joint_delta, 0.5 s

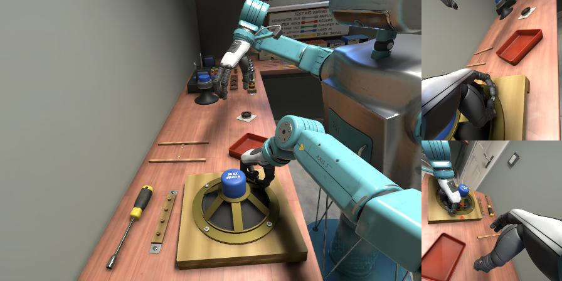R joints 123 50 -71 123 94 -83 43, 459 -136 1063, 0 0 -100, 83 56 0, 81, tips 15 -1 124, 21 94 126, 4 95 126. L joints 105 48 -90 132 67 -60 40, 448 82 877, 0 0 -100, -65 76 0, 0, tips 11 -38 106, 25 -55 108, 6 -44 75. Torso joints 176. Base. Camera 575 529 1310, -3 -85 -53, -99 10 -10

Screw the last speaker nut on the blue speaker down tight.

R500500500500500500500501t500500500i500500500m500501500 L499501499500498501500504t503505500i496494500m500500500
